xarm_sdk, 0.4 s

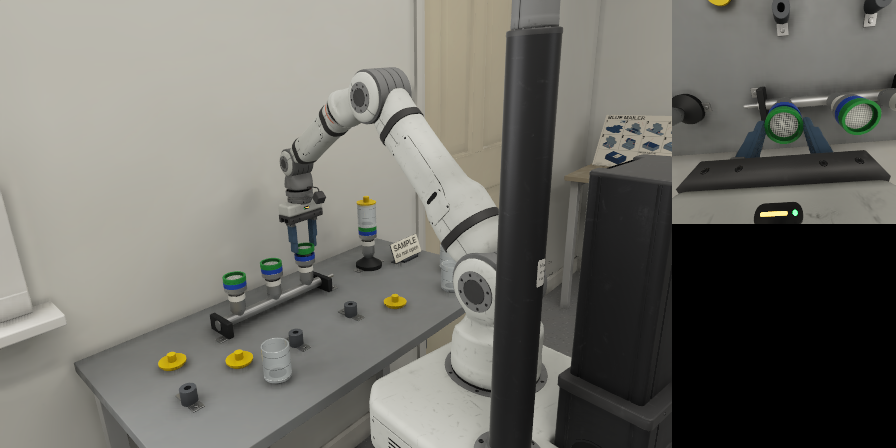R 675 -8 145, 0 0 -100, -15 99 0, 53. Base. Camera -382 613 585, 78 -54 -30, -58 -81 -6
arm.set_servo_cartesian([675.5, -7.6, 145.1, -179.9, -0.2, -171.6])
arm.set_gripper_position(409)
base.move(0.0, 0.0, 0.0)

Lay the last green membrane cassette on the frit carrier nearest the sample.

arm.set_servo_cartesian([675.7, -6.6, 135.1, -179.9, -0.1, -171.6])
arm.set_gripper_position(335)
base.move(-0.1, 0.0, 0.0)
